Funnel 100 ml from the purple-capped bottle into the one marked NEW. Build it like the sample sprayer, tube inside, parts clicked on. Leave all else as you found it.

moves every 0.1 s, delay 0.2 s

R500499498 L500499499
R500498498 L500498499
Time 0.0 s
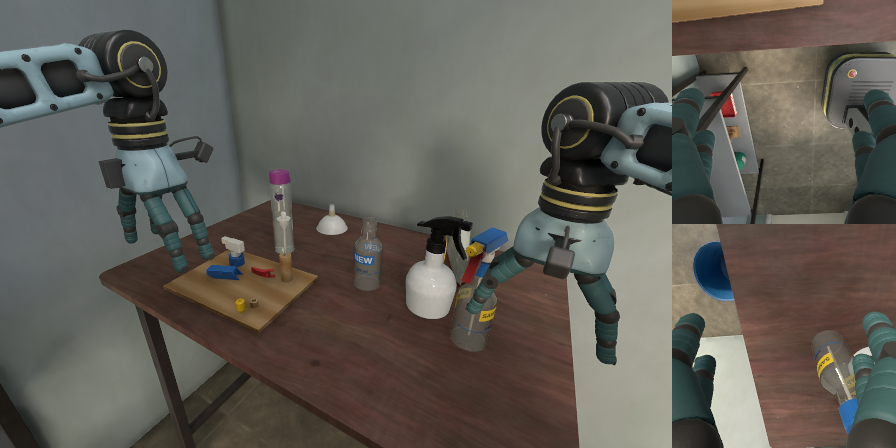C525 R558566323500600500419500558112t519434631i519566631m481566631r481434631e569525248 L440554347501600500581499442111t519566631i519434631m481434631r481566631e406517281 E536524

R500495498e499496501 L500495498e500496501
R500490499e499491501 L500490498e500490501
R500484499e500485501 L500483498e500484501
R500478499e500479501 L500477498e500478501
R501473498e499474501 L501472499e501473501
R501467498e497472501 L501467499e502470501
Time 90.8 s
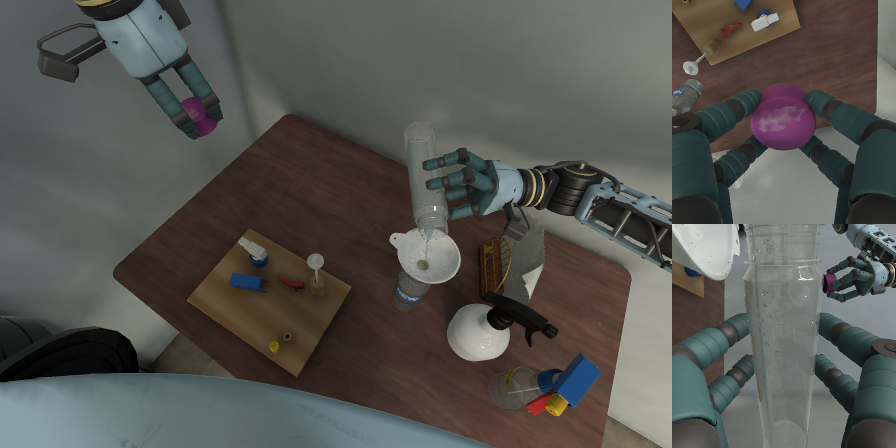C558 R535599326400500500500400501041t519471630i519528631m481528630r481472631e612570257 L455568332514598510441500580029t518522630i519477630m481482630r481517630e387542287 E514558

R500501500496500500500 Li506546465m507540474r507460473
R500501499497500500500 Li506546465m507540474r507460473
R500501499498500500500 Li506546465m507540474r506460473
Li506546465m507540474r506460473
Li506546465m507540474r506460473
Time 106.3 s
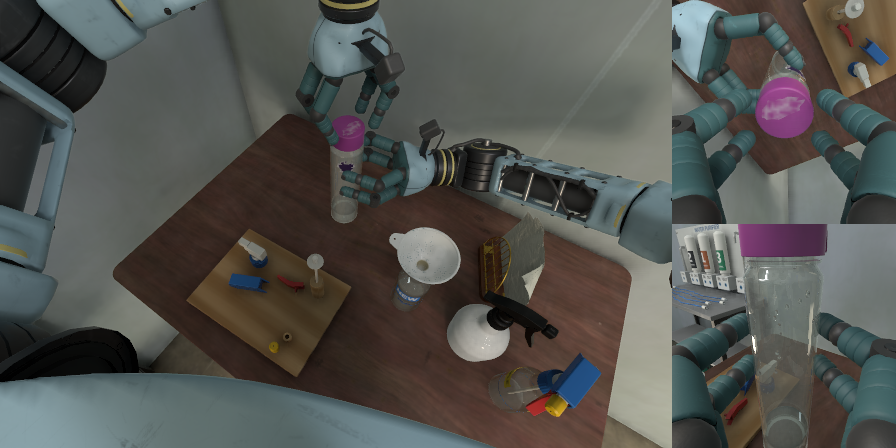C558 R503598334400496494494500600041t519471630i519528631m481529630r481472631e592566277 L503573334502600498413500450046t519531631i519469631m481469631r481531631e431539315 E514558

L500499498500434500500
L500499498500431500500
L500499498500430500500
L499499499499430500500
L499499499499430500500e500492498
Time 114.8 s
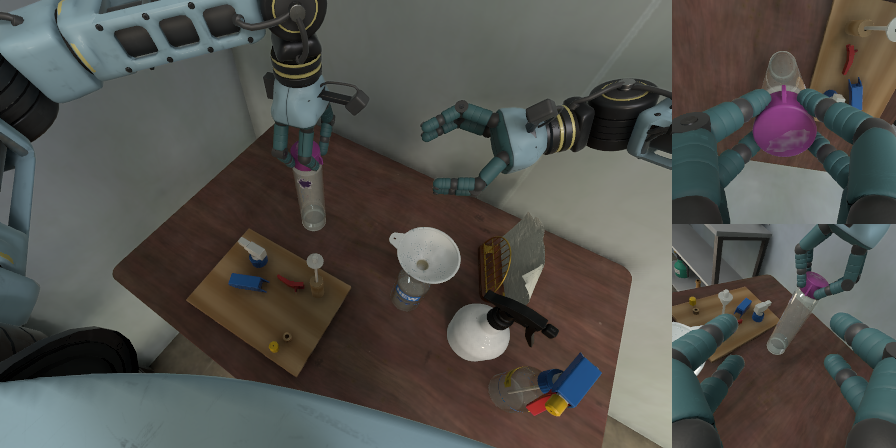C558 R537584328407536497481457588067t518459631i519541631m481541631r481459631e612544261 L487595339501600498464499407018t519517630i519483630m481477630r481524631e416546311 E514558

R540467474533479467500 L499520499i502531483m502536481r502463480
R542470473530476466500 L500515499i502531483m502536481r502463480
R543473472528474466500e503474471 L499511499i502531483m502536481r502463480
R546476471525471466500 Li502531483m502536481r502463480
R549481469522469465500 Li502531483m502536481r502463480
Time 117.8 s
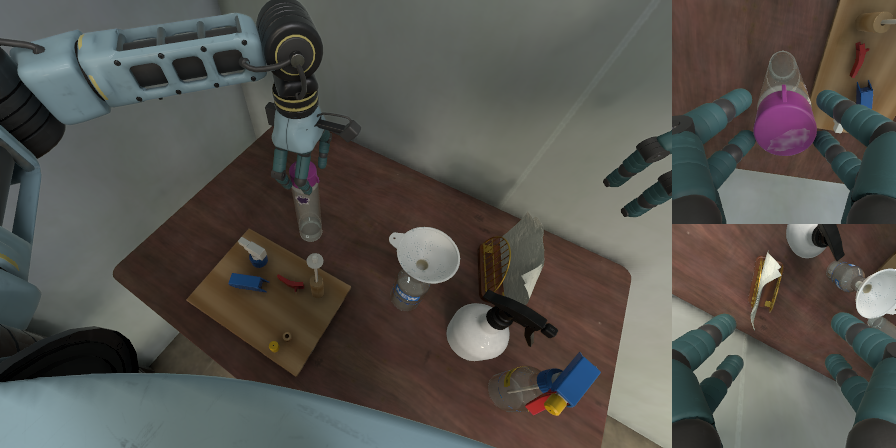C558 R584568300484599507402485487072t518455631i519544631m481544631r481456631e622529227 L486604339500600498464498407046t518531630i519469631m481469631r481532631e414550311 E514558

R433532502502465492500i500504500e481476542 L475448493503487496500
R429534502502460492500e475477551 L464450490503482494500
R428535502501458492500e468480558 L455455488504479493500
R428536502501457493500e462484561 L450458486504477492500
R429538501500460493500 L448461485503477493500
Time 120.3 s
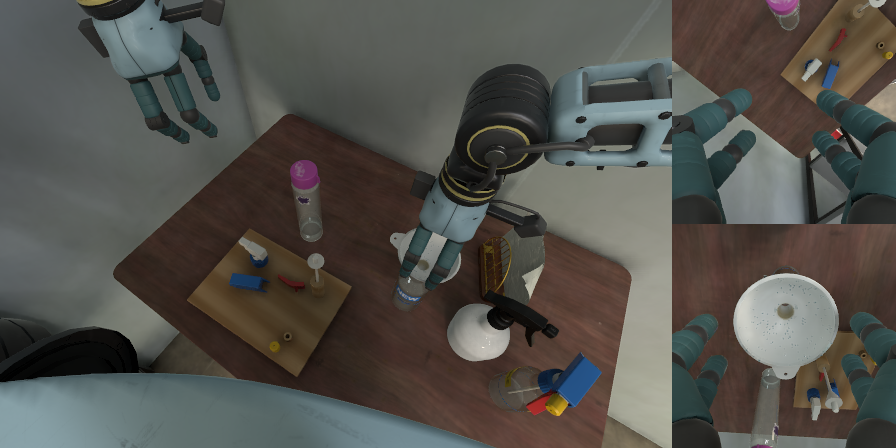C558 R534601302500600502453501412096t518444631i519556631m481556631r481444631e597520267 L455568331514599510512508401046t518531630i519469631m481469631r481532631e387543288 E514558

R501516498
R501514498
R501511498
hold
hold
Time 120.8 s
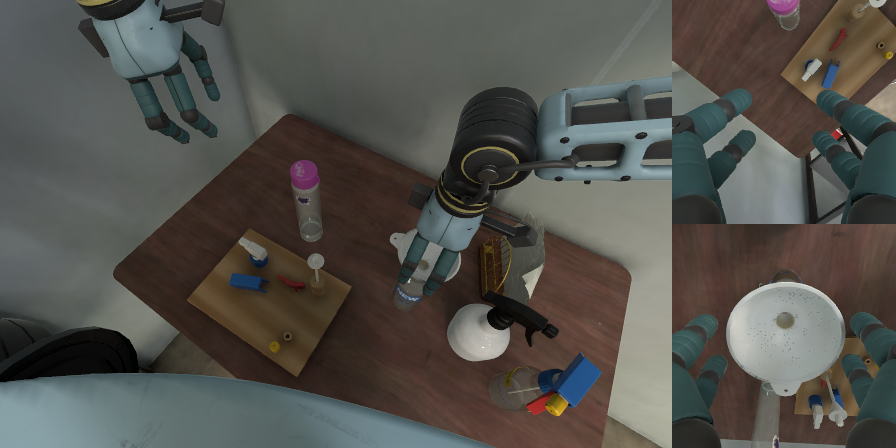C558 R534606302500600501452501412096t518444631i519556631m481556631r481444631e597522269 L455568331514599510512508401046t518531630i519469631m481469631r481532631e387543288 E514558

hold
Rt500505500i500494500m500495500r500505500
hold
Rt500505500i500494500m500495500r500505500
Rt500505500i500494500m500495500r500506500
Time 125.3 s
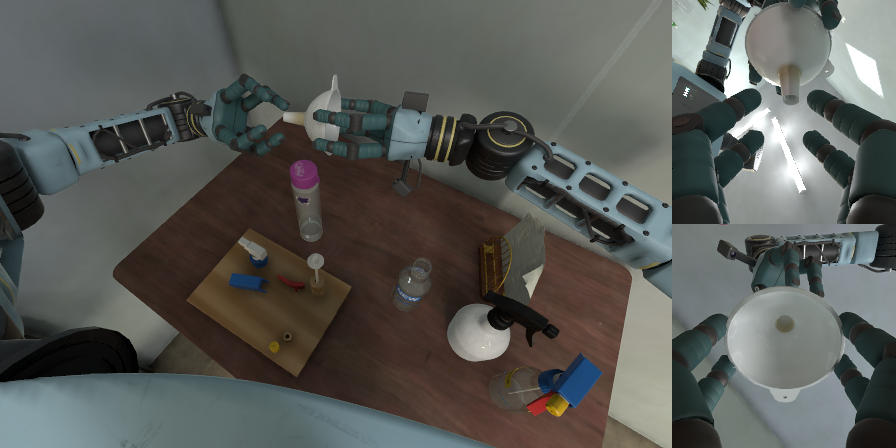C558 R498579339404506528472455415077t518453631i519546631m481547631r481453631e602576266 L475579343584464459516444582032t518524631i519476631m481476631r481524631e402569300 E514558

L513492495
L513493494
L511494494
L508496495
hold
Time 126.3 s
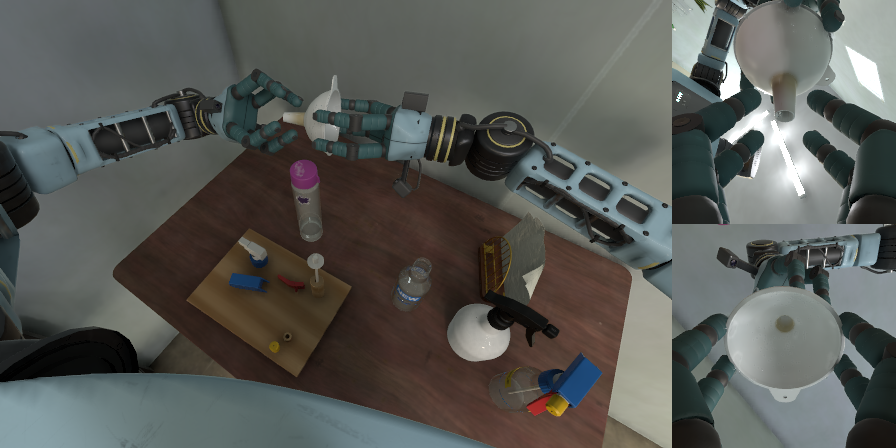C558 R498579339404506528472455415077t518453631i519546631m481547631r481453631e602576266 L480576341584464460515445582032t518524631i519476631m481476631r481524631e401568300 E514558

Lt500496500i500505500m500504500r500496500
Lt500496500i500505500m500504500r500496500
Lt500496500i500505500m500504500r500496500
Lt500496500i500505500m500504500r500496500
Lt500496500i500506500m500504500r500496500
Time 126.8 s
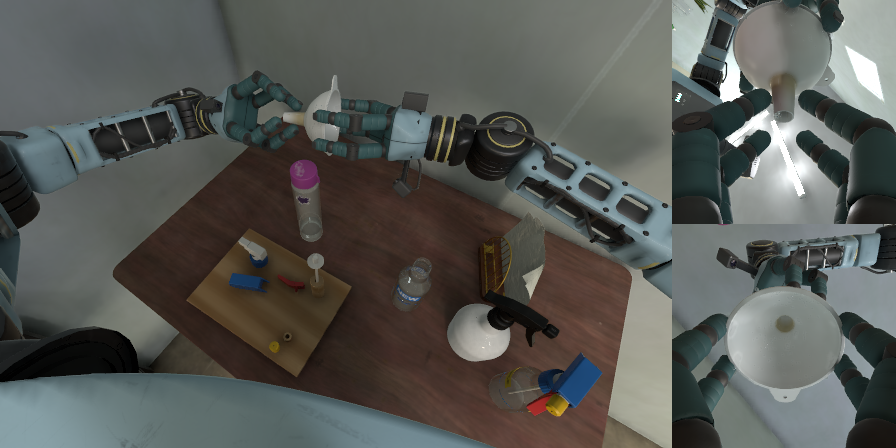C558 R498579339404506528472455415077t518453631i519546631m481547631r481453631e602576266 L481576341584464460515445582017t518517631i519483631m481482631r481517631e401568300 E514558

Lt500498500i500500499m500504500r500496500
Lt500501500i500500499m500504500r500496500
Lm500504500r500496500
Lm500504501r500496501
Lm500504500r500496500
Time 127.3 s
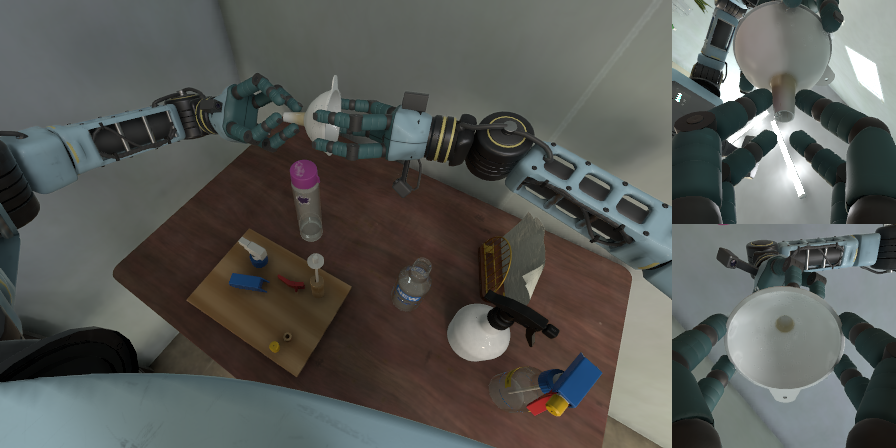C558 R498579339404506528472455415077t518453631i519546631m481546631r481453631e602576266 L481576341584464460515445582015t518516631i519484631m481488631r481512631e401568300 E514558

Lm500505500r500495500
Lm500506500r500495500
Lt500496499i500506498m500505498r500495498
Lt500492497i500512495m500510494r500490494
Lt500489495i500517493m500514491r500485491
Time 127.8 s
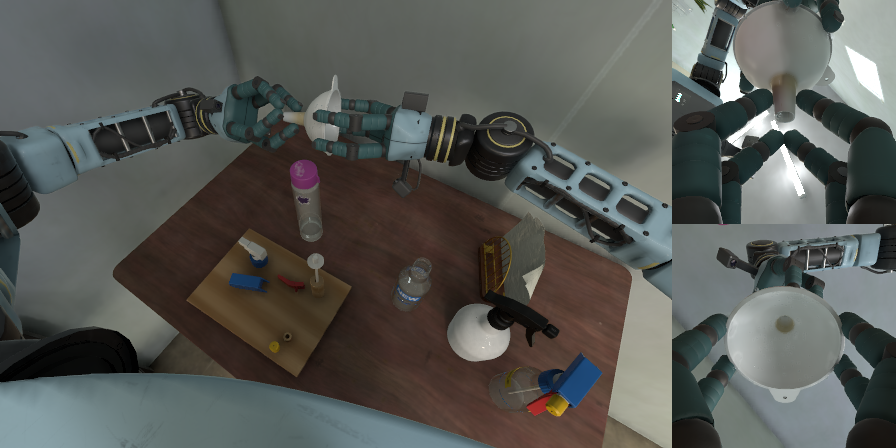C558 R498579339404506528472455415077t518453631i519546631m481546631r481453631e602576266 L481576341584464460515445582015t518516631i519485631m481493632r481507632e401568300 E514558

Rt500505500i500492500m500492500r500509500 Lt500490496r500486492
Rt500501500i500501500m500499500r500501500 Lm500514493
Rt500498500i500502500m500502500r500498500
Rt500496500i500504500m500504500r500496500
Rt500493500i500507500m500507500r500493500
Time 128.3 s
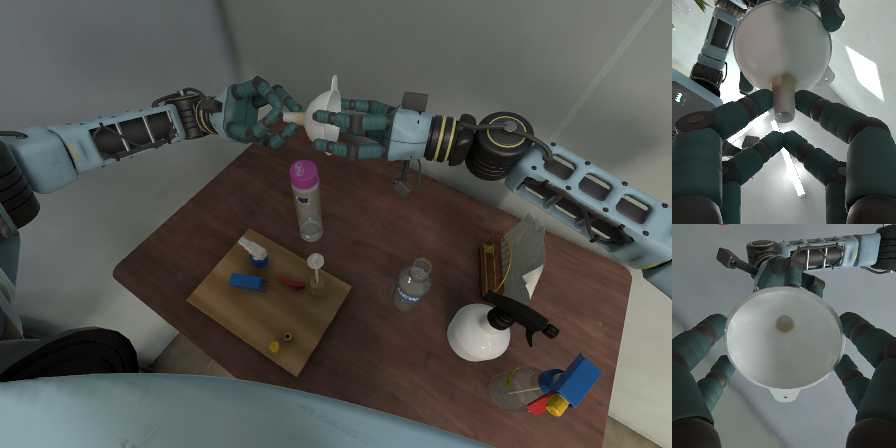C558 R498579339404506528472455415080t518452631i519548631m481548631r481452631e602576266 L481576341584464460515445582011t518514630i519486630m481494630r481505630e401568300 E514558

Rt500493500i500507500m500507500r500493500
Rt500496500i500505500m500504500r500496500
Rt500499500i500502500
hold
hold
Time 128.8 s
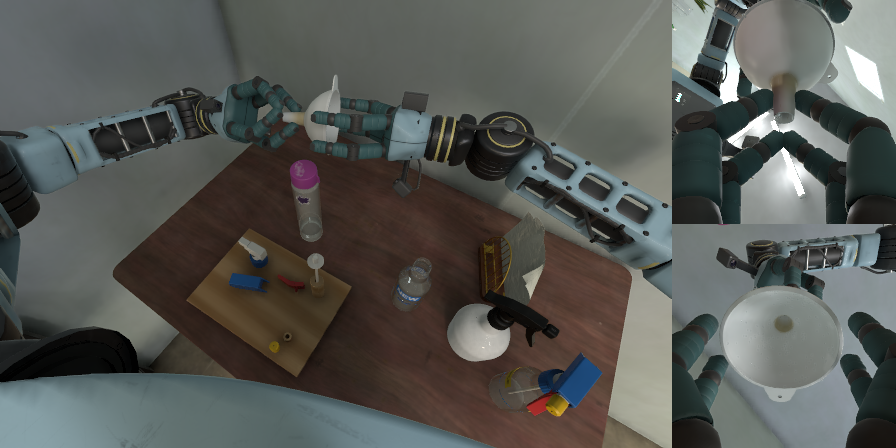C558 R498579339404506528472455415095t518444631i519555631m481555631r481445631e602576266 L481576341584464460515445582011t518514630i519486630m481494630r481505630e401568300 E514558

hold
hold
R500499498
hold
hold
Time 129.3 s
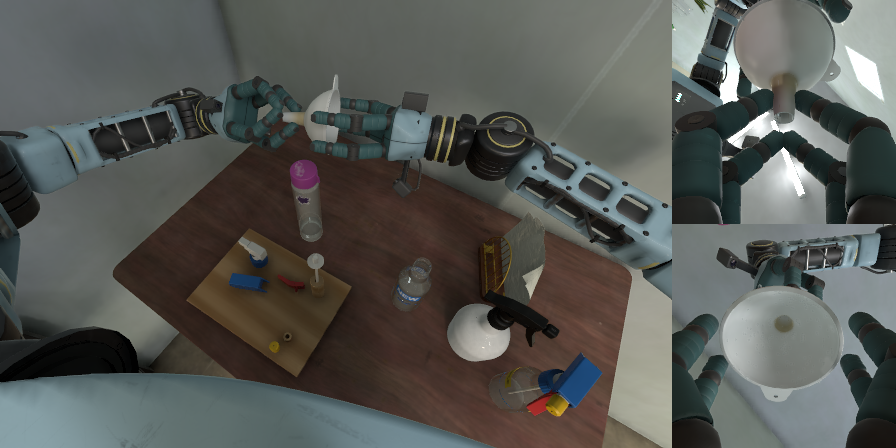C558 R498579339404506528472455415095t518444631i519555631m481555631r481445631e602576266 L481576341584464460515445582011t518514630i519486630m481494630r481505630e401568300 E514558

hold
R513498495 L503502508500500504500
R526498491501500498500 L508505518499500510500
R543499484502501490500 L525509529496499522500
R554501479503502481500 L541512535494497533500
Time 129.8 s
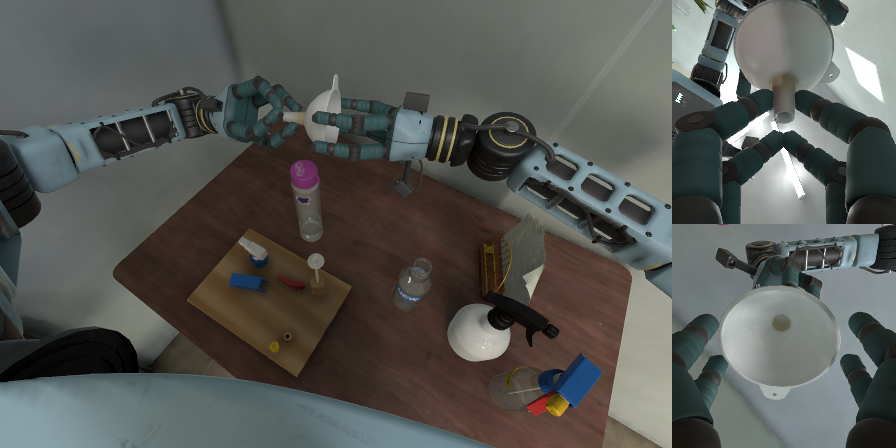C558 R500578338404507528472455415095t518444631i519555631m481555631r481445631e603575265 L481577342585466460516445582011t518514630i519486630m481494630r481505630e402568300 E514558

R558502475504502472500 L549518535492495541500
R557503474504501466500 L548523533492492545500e528471522
R555503475504500463500 L543528529491489546500e526468519
R553503476504499461500 L538532526491487546500
R554503476503498461500 L535535523492484546500
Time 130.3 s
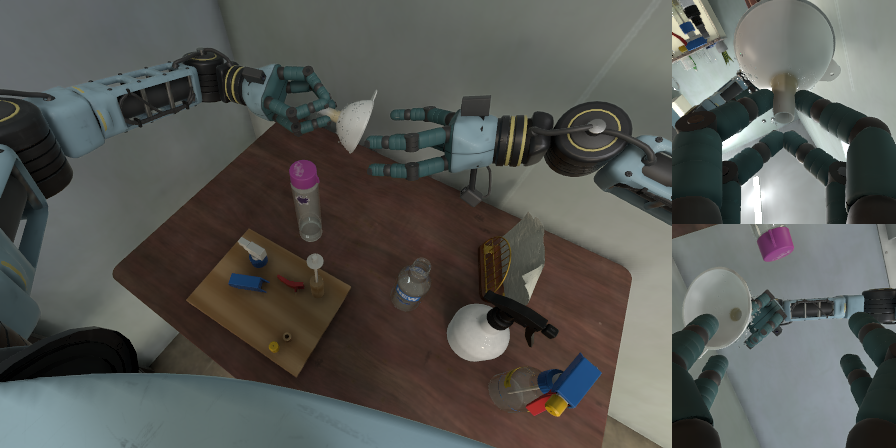C558 R519580330411533531459470414095t518444631i519555631m481555631r481445631e616562254 L496585356593504465534465587011t518514630i519486630m481494630r481505630e410563308 E514558

R555501476502497460500 L534537521493482545500
R557498474500495460500 L532540520494479544500
R559495473499494460500 L531543519495476543500
R561492472498493461500 L530548518497474541500
R562488471498493462500 L528552518499473540500
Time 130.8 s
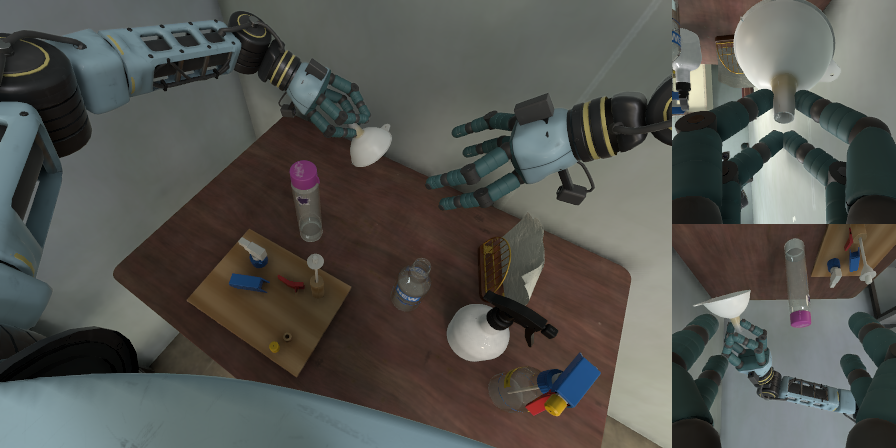C558 R542582321438572530453497412095t518444631i519555631m481555631r481445631e622546243 L510601365581556480526496596011t518514630i519486630m481494630r481505630e422551314 E514558

R563484470497493463500 L525560515501472537500e568499505
R562479469496493465500e501485485 L521566513502474534500e567518500
R561475468494493467500 L515562507503481524500e551533498
R557472468493493470500 L508552503e533535496
R548473471494494476500 L502539499
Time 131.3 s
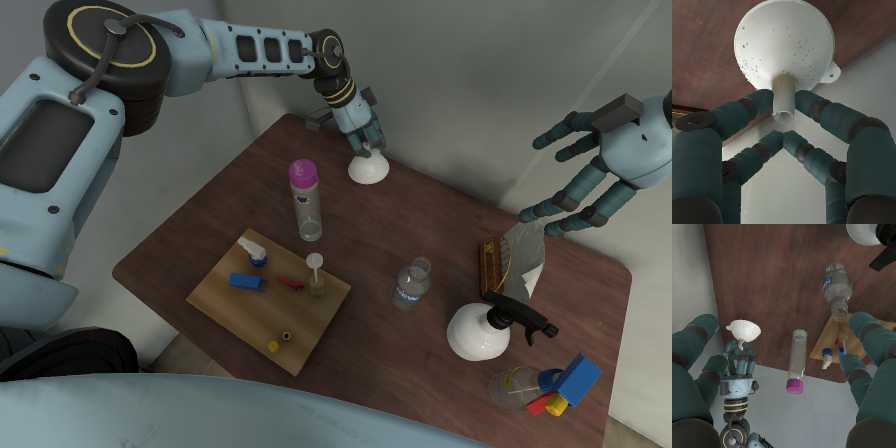C558 R567577309477594524465515408095t518444631i519555631m481555631r481445631e623539236 L519624373546589501491503600011t518514630i519486630m481494630r481505630e445546317 E514558

R537476476495495482500 L499527498501497502500
R523483484496497488500 L498515498
L499507499
L499502499500500500500
hold
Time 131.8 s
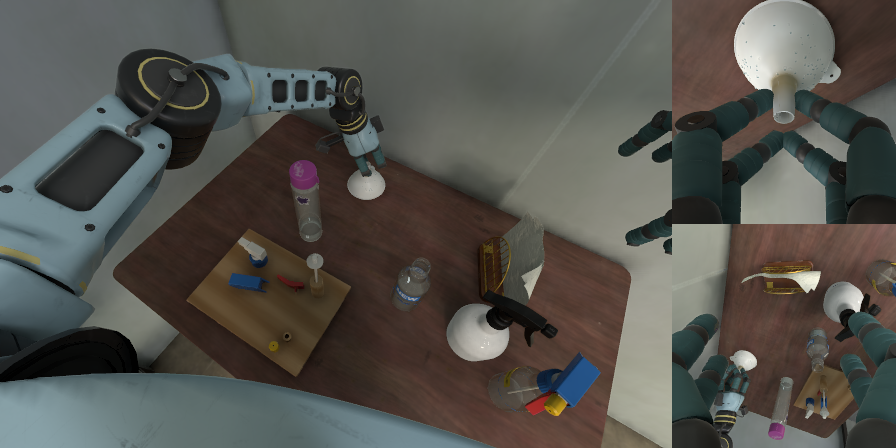C558 R584568300502598517476517404095t518444631i519555631m481555631r481445631e624537230 L521638373538592506484501599011t518514630i519486630m481494630r481505630e454556316 E514558

R499499499
hold
hold
Li500517493
R498499499 L497499499
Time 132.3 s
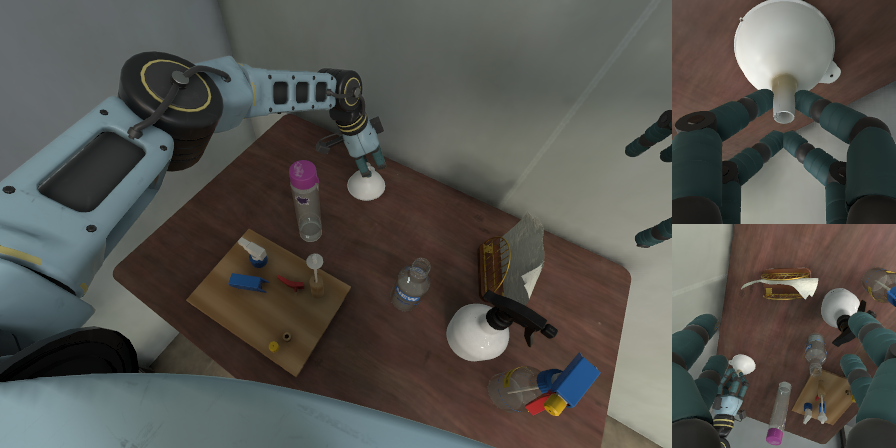C558 R585568299504599516477517404095t518444631i519555631m481555631r481445631e624536230 L521638373538592506484501599011t518514630i519486630m481494630r481505630e454557316 E514558

hold
hold
hold
hold
Lt500496499i500509497m500507497r500493497
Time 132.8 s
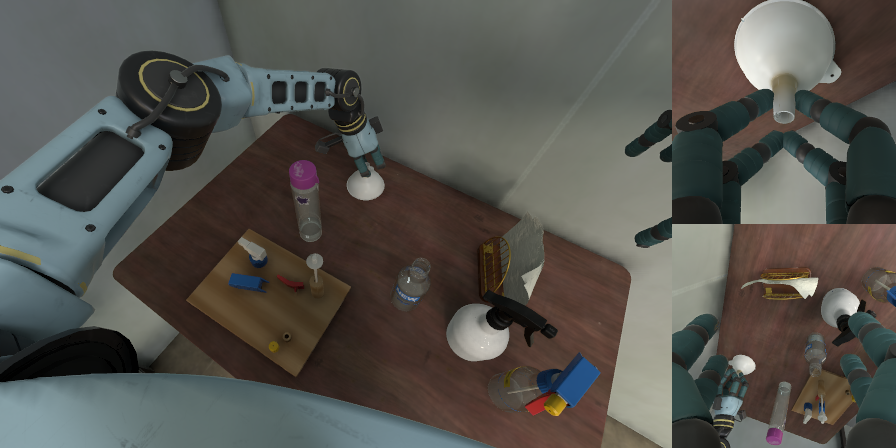C558 R585568299504599516477517404095t518444631i519555631m481555631r481445631e624536230 L520638373538592506484501599011t518514630i519487631m481494630r481505630e454557316 E514558

Lt500499500i500500499m500501500r500501500
Lt500502500i500498500m500498500r500502500
Lt500504500i500496500m500496500r500504500
Lt500509500i500492500m500487500r500513500
Lt500509500m500487500
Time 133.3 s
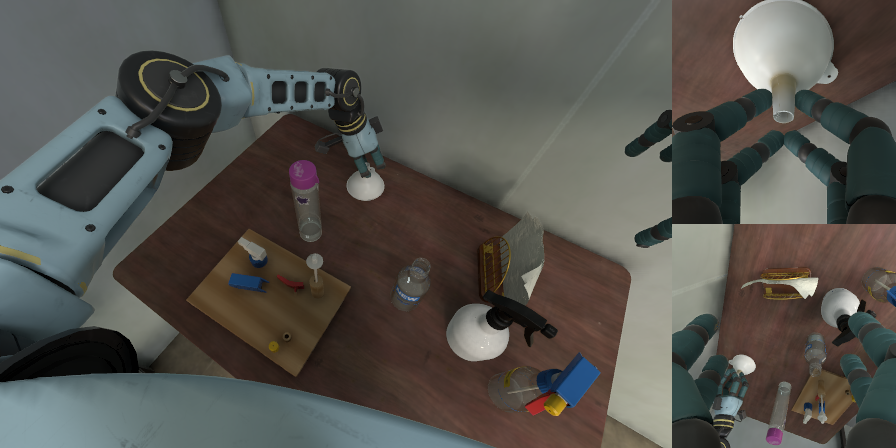C558 R585568299504599516477517404095t518444631i519555631m481555631r481445631e624536230 L520638373538592506484501599015t518515630i519484631m481493630r481508630e454557316 E514558

Lt500503500i500496500r500511500
Lm500494500r500506500
hold
hold
R485506500500491501500t500512500i500489500m500488500r500512500 L499488498
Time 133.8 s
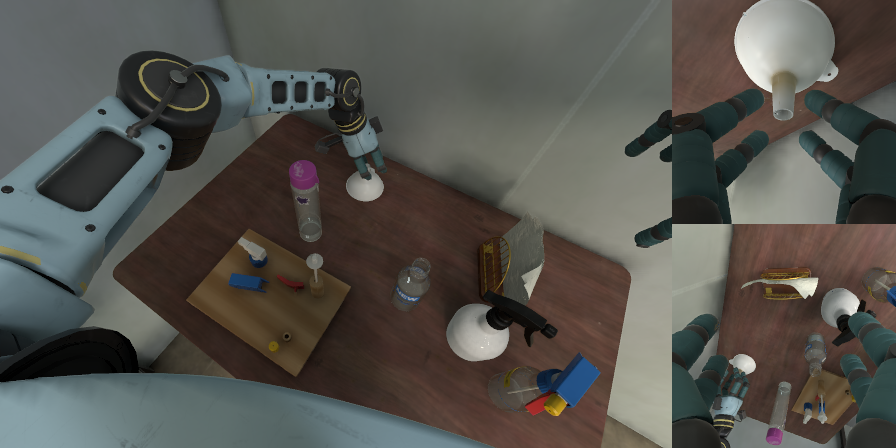C558 R585568299504599516477517404095t518444631i519555631m481555631r481445631e624536230 L520638373538592506484501599028t518522631i519478631m481479631r481521630e454557316 E514558

R471514501500480502500 L498474498
R454522502500464502500t500512500i500489500m500489500r500511500 L494456496501504501500
R444526503501452503500t500512500i500489500m500489500r500511500 L488445493502508503500
R439527502503444504500t500512500i500489500m500488500r500512500 L480439487504514505500
R439526502505441505500t500512500i500489500m500488500r500512500e494503524 L474438482505518506500
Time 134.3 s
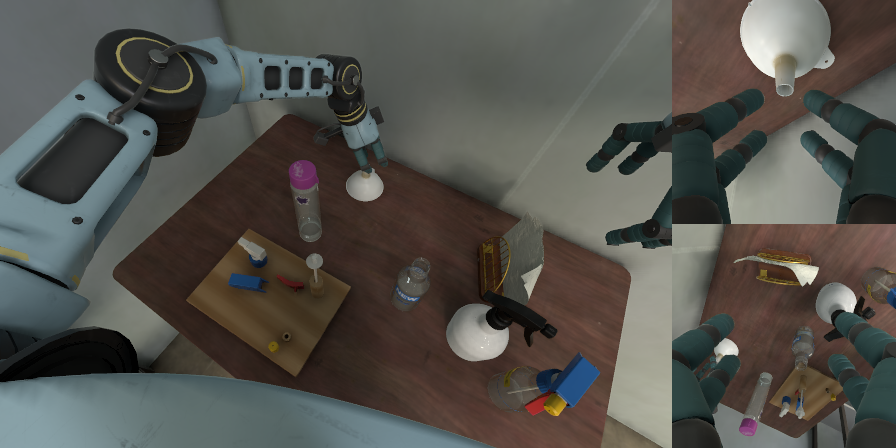C558 R576572300499599516499516401071t518457631i519544631m481544631r481456631e623536232 L520630373538592506486500599028t518522631i519478631m481478631r481522631e451552317 E514558

R442523501507440505500t500512500i500488500m500488500r500512500e494503523 L468440479505521507500
R444521501510440505500t500512500i500488500m500488500r500512500 L465442476505524508500
R446519501512440505500t500505500i500488500m500489500r500511500 L461445475505526508500
R448519501514441505500t500504500i500494500m500494500r500506500 L460447473504527509500
R449517501516442506500i500497499m500498499r500502499 L458449472504526508500
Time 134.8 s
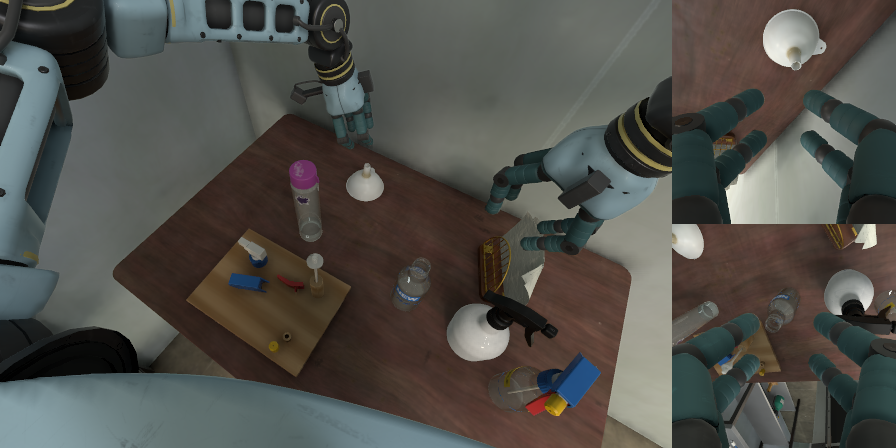C558 R553582301480597515569524432035t518476631i519528632m481527631r481473631e621537242 L509606366531595504511492599028t518522631i519478631m481478631r481522631e438533315 E514558

R449517500518442506500t500506499i500493498m500494498r500506498 L456451471503525508500
R449516500521443506500t500501500i500498500m500499500r500502500e490513523 L454454470502523507500e463477479
R449516500523443506500i500499500e489514524 L453456469501520507500
R449515500525444507500m500501501r500499501e486515525 L451458468500515505500
R449515500527445507500e485517525 L450461467500510503500
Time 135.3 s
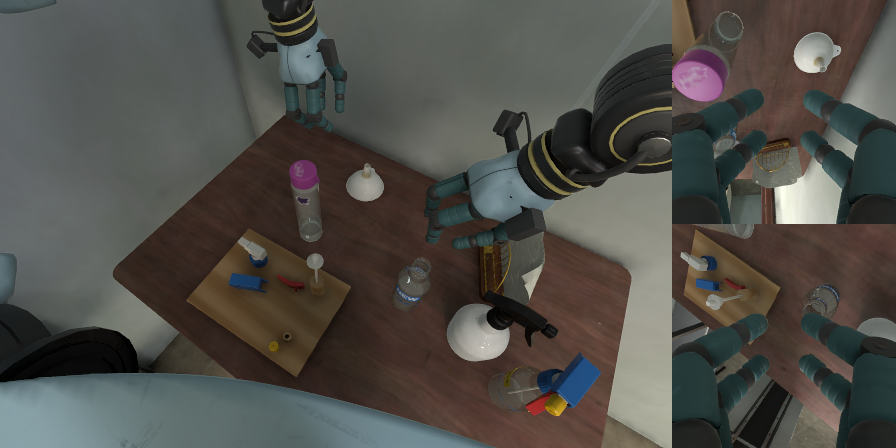C558 R533589302462592513593537508024t518480631i519520631m481520631r481480631e618542252 L492587355522598501544490589028t518522631i519478631m481478631r481522631e423522308 E514558

R448516501529447507500 L448465466
R446518501531448507500 L447469465e450512470
R442520501533449508500 L444474464499501501500
R440523501533451508500 L444480464
R445525502528461507500 L450486467
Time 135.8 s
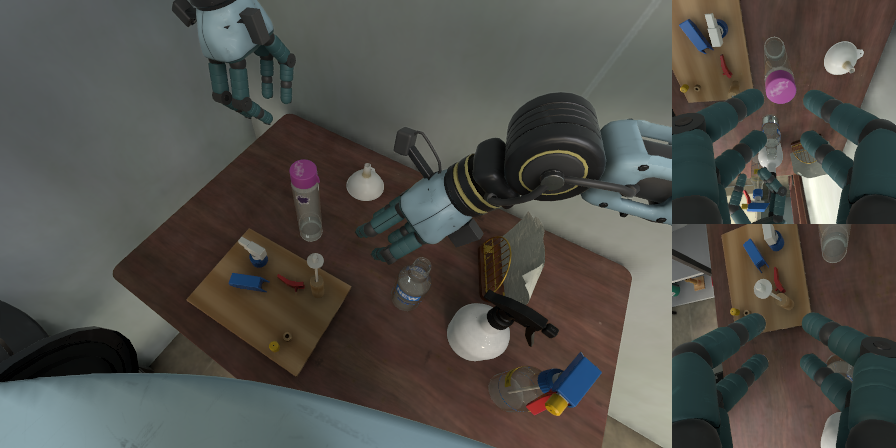C558 R512596302445583511556526579026t518479631i519521631m481521631r481479631e612548262 L472572343519598500554490584028t518522631i519478631m481478631r481522631e404519296 E514558

R454526502521473505500 L460490472
R470519501512485503500 L475494481
L487497490
R496504499
L500499498
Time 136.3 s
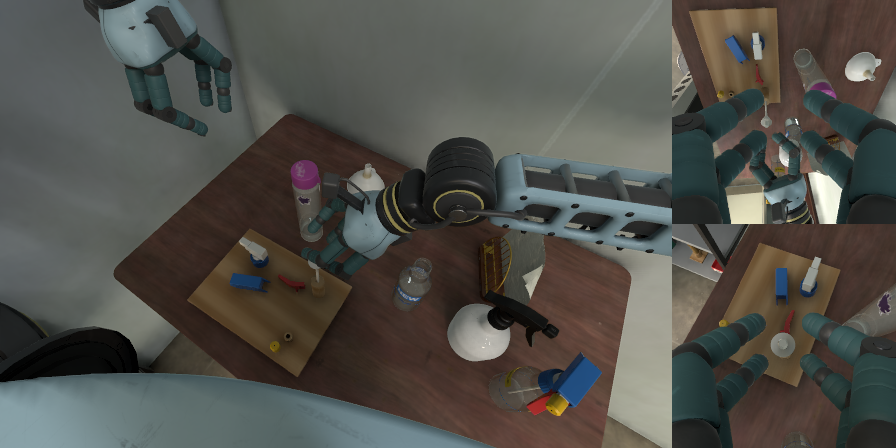C558 R493605303435576509514501599026t518479631i519521631m481521631r481479631e602558273 L456568332518598499554490584028t518522631i519478631m481478631r481522631e389528284 E514558

hold
hold
hold
hold
hold
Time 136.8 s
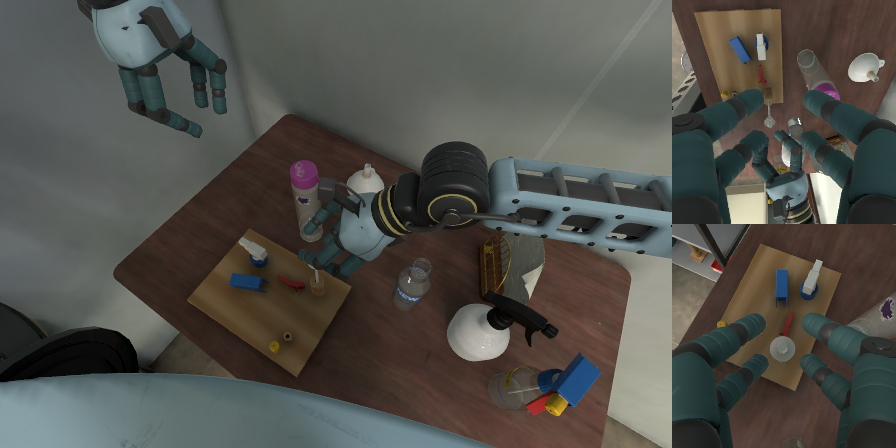C558 R492605303435575509513500599026t518479631i519521631m481521631r481479631e601559273 L455568331518598499554491584028t518522631i519478631m481478631r481522631e388529283 E514558

R502500499 L502499499
hold
hold
R501499499
hold
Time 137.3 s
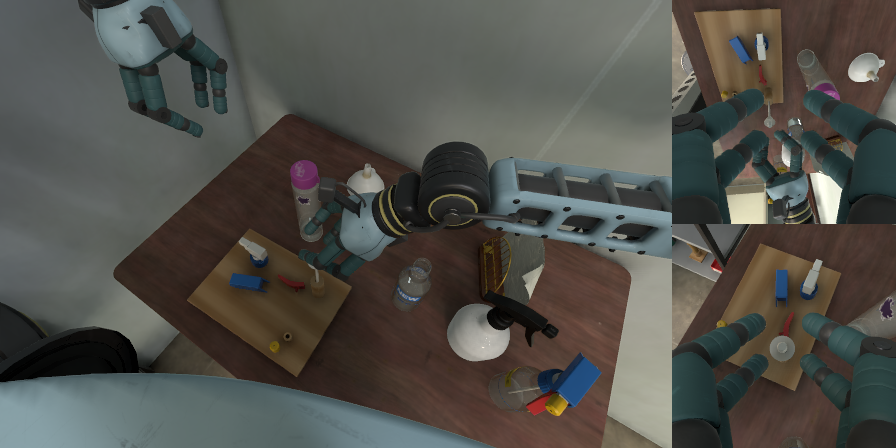C558 R493606303435575509513500599026t518479631i519521631m481521631r481479631e601559273 L455568332518598498554491584028t518522631i519478631m481478631r481522631e388529283 E514558

hold
R497503499
R493507499
R490511499
R489513499
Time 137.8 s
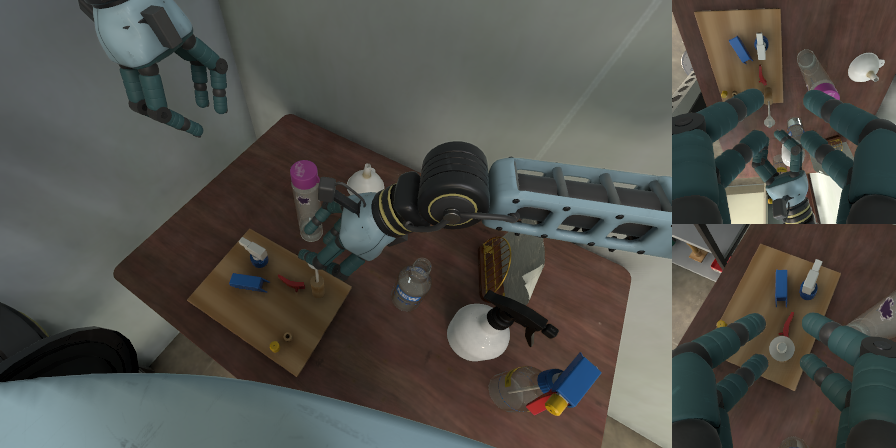C558 R492606303435575509513500599026t518479631i519521631m481521631r481479631e601559273 L455568332518598498554491584028t518522631i519478631m481478631r481522631e388529283 E514558

R491511499
R493509499
hold
hold
hold
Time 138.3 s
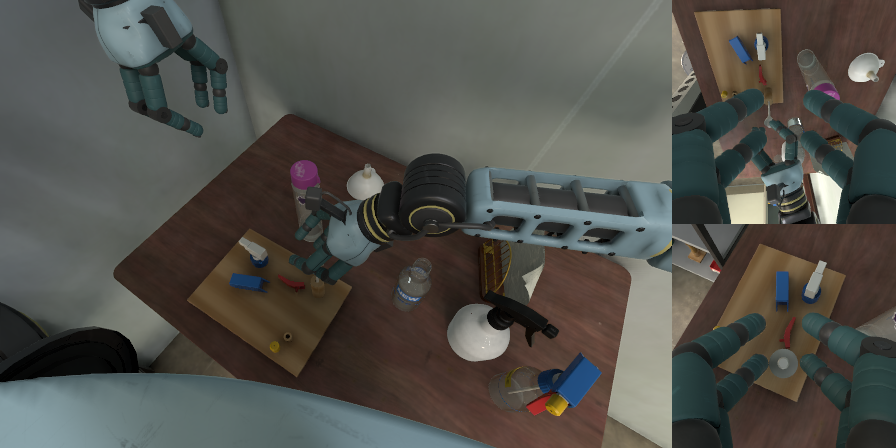C558 R488610304435575508513500599026t518479631i519521631m481521631r481479631e597561275 L455568332518598498554491584028t518522631i519478631m481478631r481522631e388529283 E514558

R500500499t500505500i500495500m500494500r500506500
hold
Rt500506500m500494500r500506500
Rt500506500i500495500m500494500r500506500
Rt500506500i500495500m500494500r500506500
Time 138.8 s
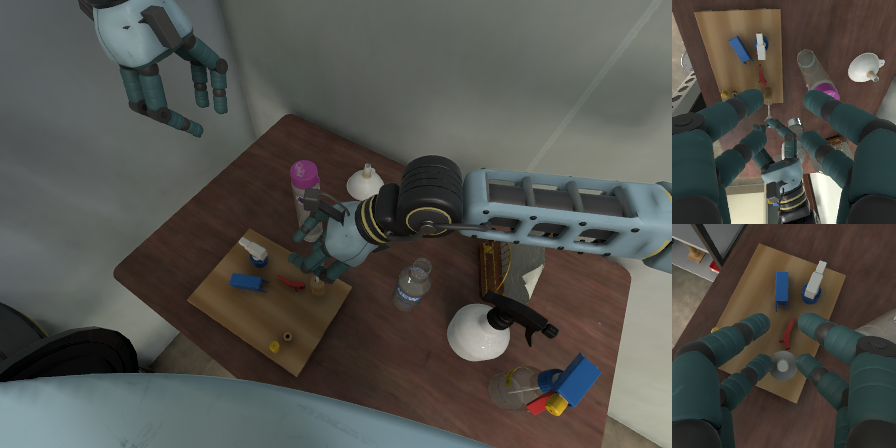C558 R488611304435575509513500599018t518483631i519517631m481517631r481484631e597561276 L455568332518598498554491584028t518522631i519478631m481478631r481522631e388529283 E514558

Rt500506500i500495500m500494500r500506500
Rt500506500i500495500m500494500r500506500
Rt500506500i500495500m500499499r500501499
Ri500495500r500500499
Ri500495500
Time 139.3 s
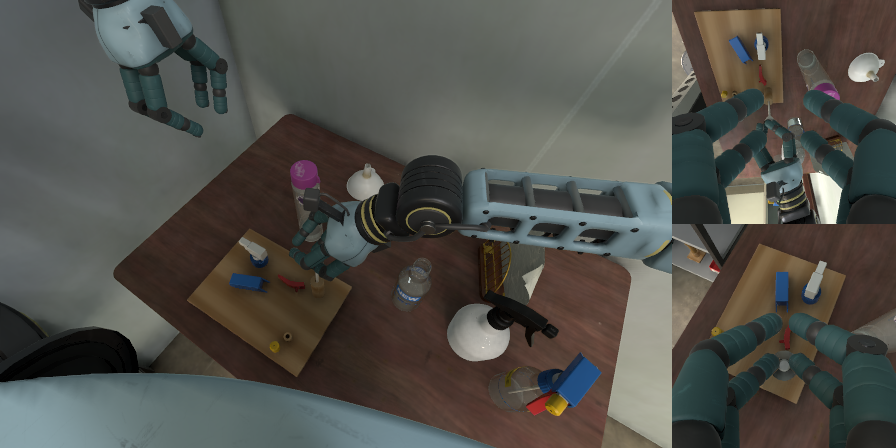C558 R488611304435575509513500599002t518492631i519511631m481511632r481489632e597561276 L455568332518598498554491584028t518522631i519478631m481478631r481522631e388529283 E514558

Ri500497500m500498499r500502499
Rt500505497i500495497m500492497r500508497
Rt500504498m500493498
Ri500496498r500507498
Ri500496498
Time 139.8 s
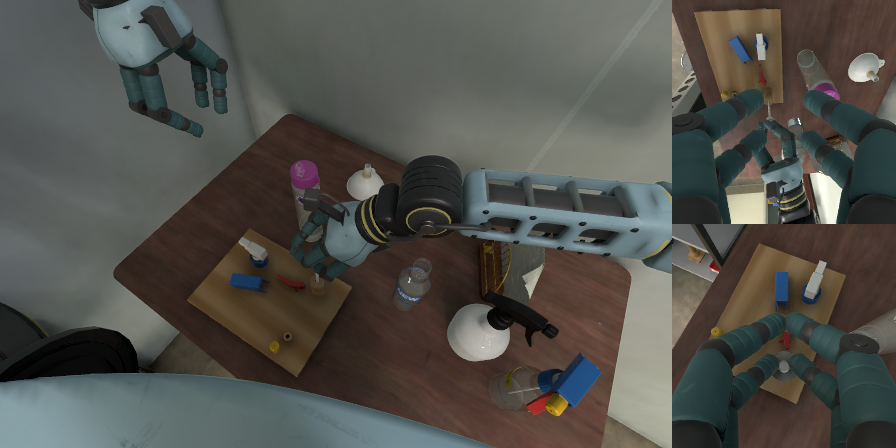C558 R488611304435575509513500599000t518495631i519508631m481511631r481489631e597561276 L455568332518598498554491584028t518522631i519478631m481478631r481522631e388529283 E514558

Rr500506498
R501490499
R502476499
R502457499499502499500
R503440498497506497500
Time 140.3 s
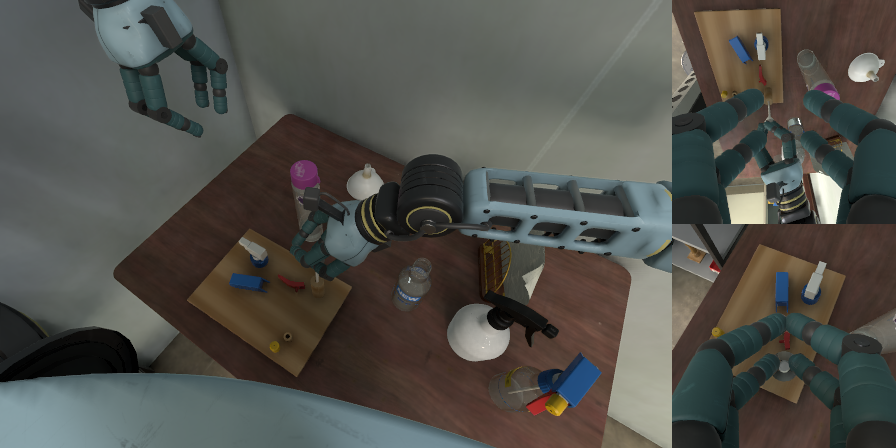C558 R488610304435575509513500599000t518495631i519508631m481511631r481489631e597561276 L455568332518598498554491584028t518522631i519478631m481478631r481522631e388529283 E514558

R507435498493516493500e497455505 Le501500501
R512438497488527488500e492447505
R517449497485538485500e490444503
R522459497484544484500
R526469497486547485500t500502499
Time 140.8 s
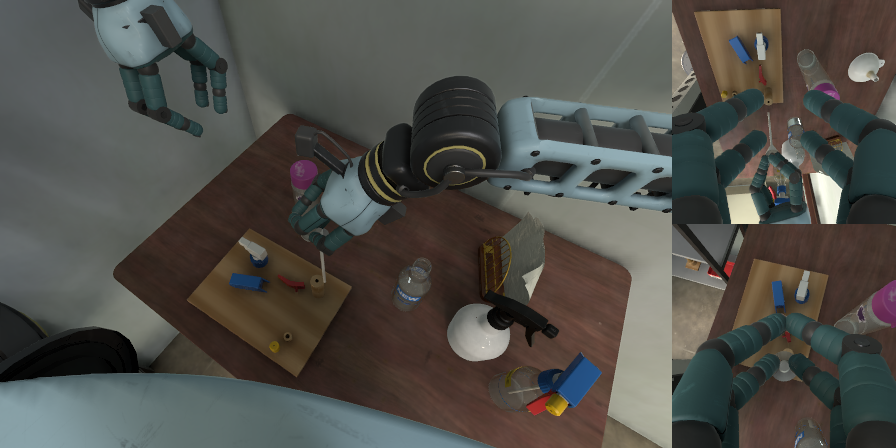C558 R491588304443581513532506595000t518495631i519508631m481511631r481489631e596548277 L455567331518598498554492584028t518522631i519478631m481478631r481522631e388529283 E514558

R529475498489549485500i500497499
R530481498492550486500
R531484498495551487500
R531487499498551488500
R532489499501551488500i500497498e482466493
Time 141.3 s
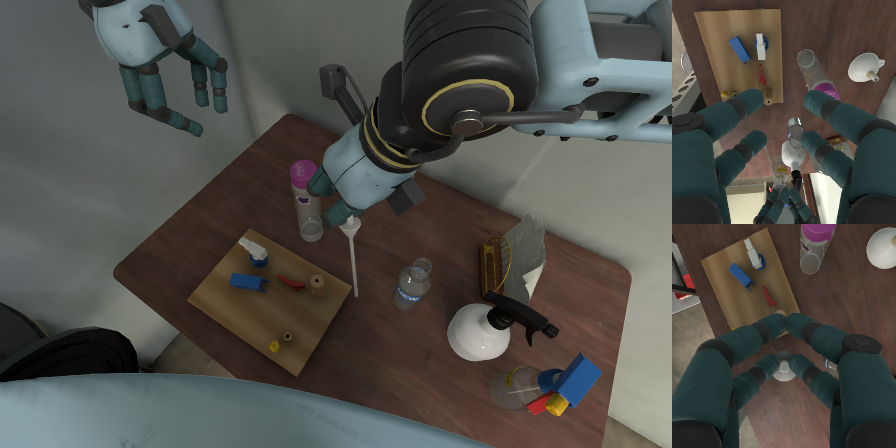C558 R502576304474593526583508555000t518495631i519508631m481511631r481489631e592529276 L455567332518598498554492584028t518522631i519478631m481478631r481522631e388529283 E514558

R532491499504552489500e481467492
R533493499507552490500
R534494499511551491500
R536494499514550491500
R540494499518549491500
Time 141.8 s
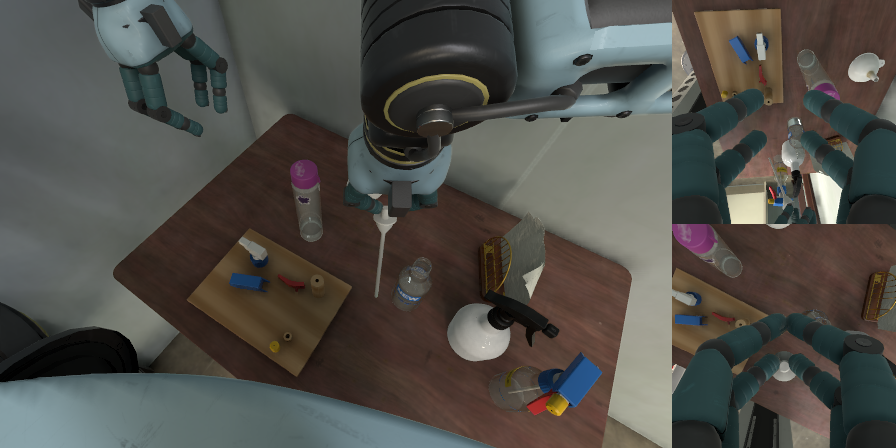C558 R515573304510593534599494488000t518495631i519509630m481511631r481489631e586516273 L455567332518598498554492584028t518522631i519478631m481478631r481522631e388529284 E514558

R543494499520548492500
R542498499520542493500
R537505499518533494500
R527508499512522496500
R516507499507512497500
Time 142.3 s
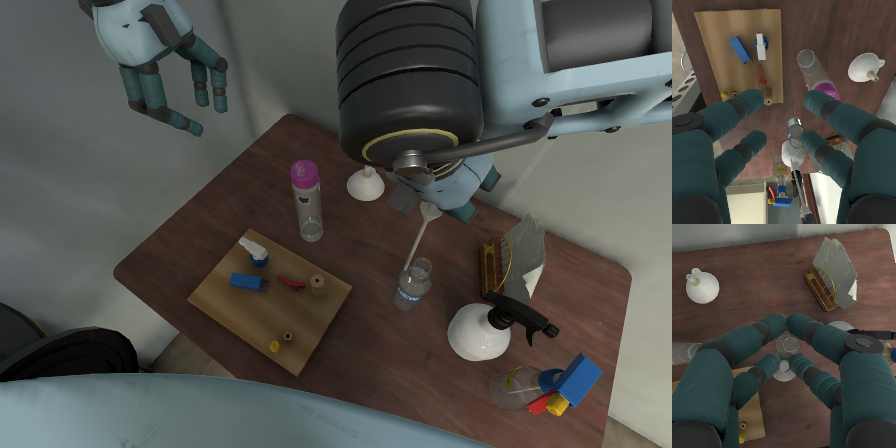C558 R531570304542582539571496430000t518496631i519509630m481511631r481489631e581508270 L455567332518598498554491584028t518522631i519478631m481478631r481522631e388529284 E514558

hold
hold
hold
hold
Ri500496499
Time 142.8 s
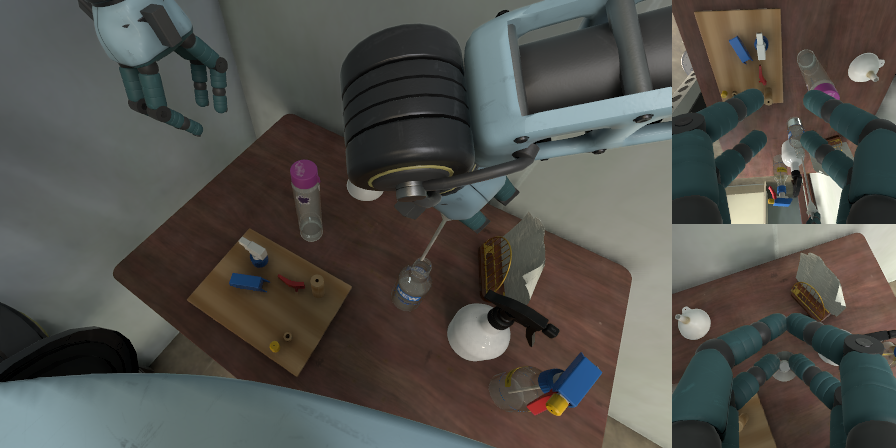C558 R536572304551577539560500420000t518496631i519509630m481511631r481489631e580507269 L455567332518598498554491584028t518522631i519478631m481478631r481522631e388529283 E514558

R502500499
hold
hold
hold
R501510497
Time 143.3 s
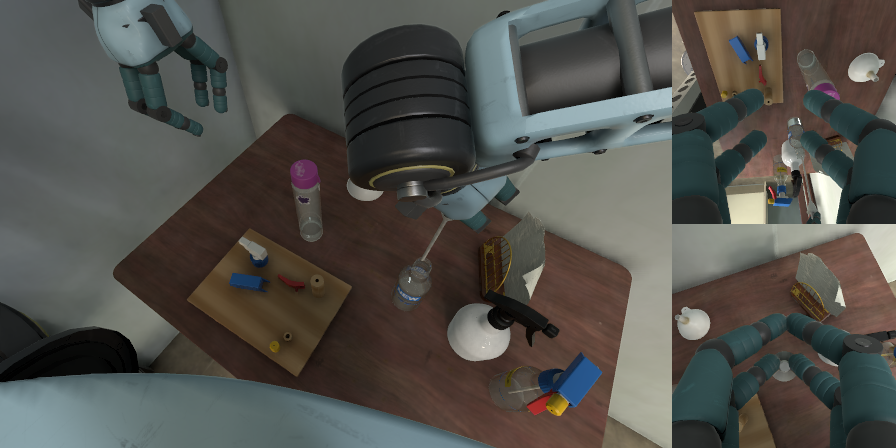C558 R536573304551577539560500420000t518495631i519509631m481511631r481489631e580507269 L455567332518598498554491584028t518522631i519478631m481478631r481522631e388529284 E514558

R501521497499499499500
R501537497e491510513
R501547498499499499500
R501555498
R501557498
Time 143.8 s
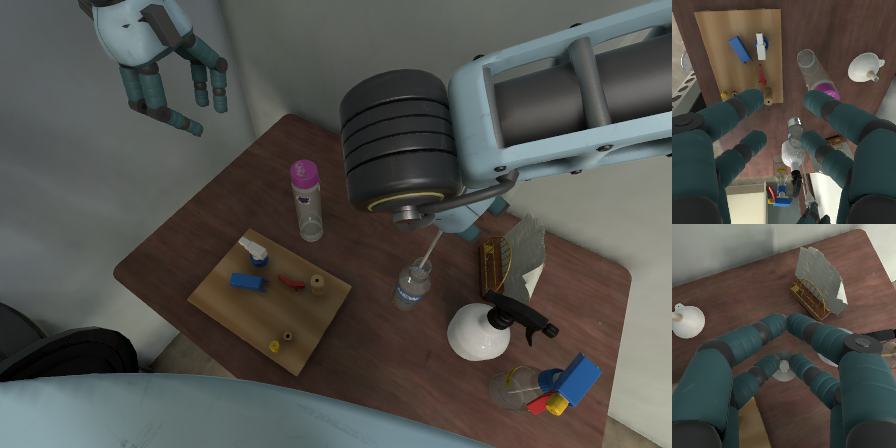C558 R537580304551577538561499421000t518495631i519508631m481511631r481489631e579509271 L455567332518598499554491584028t518522631i519478631m481478631r481522631e388529284 E514558

R501556498
R501551498
R501542498
R500533498
R500523498
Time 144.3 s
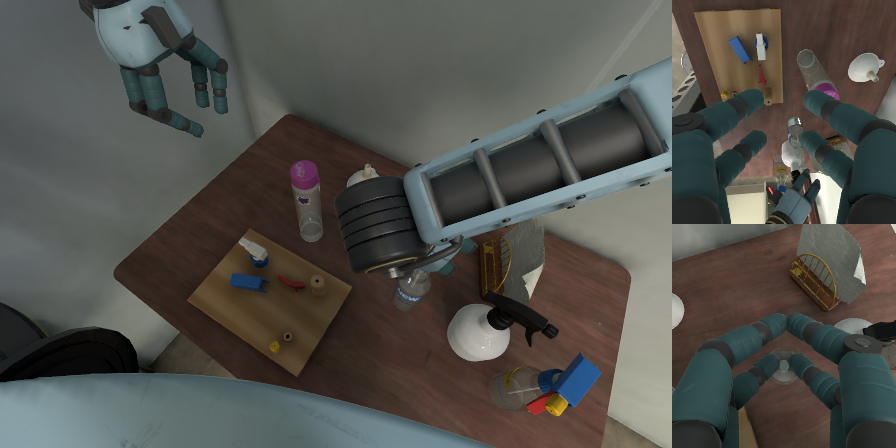C558 R537602304552577538561498421000t518495631i519508631m481511631r481489631e573518279 L455568332518598498554491584028t518522631i519478631m481478631r481522631e388529283 E514558

R500516498i500497499
R501509499t500497499i500501499m500498498r500502498
Rt500489500i500508500m500504499r500496499
R501501499t500485501i500512501m500508500r500492500
Rt500487501i500511501m500509500r500491500
